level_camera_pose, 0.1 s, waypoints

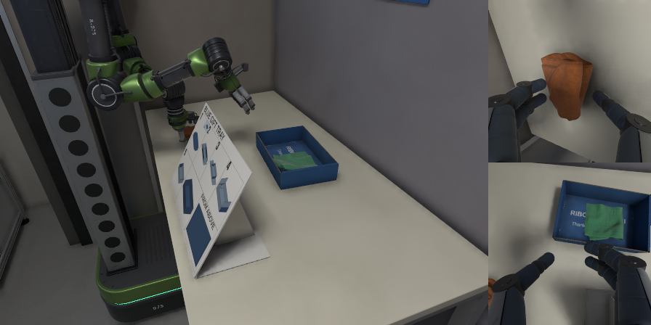R -12 423 1044, 47 87 16, 45 -9 -89, 42, tips 0 -30 145, 12 29 147, -12 29 146. L -244 575 1176, 17 75 64, -20 67 -72, 66, tips 0 42 146, 12 -41 146, -12 -41 147. Base. Camera 625, -2 53 85, 100 4 0
R497606511547587516545491411042t500500500i500500500m500500500 L439644544517575564480567428066t500500500i500500500m500500500 B500500500

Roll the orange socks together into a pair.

R497606511546587516545492411043m500501500 L439643544516578561479563425067i500499500 B501499500
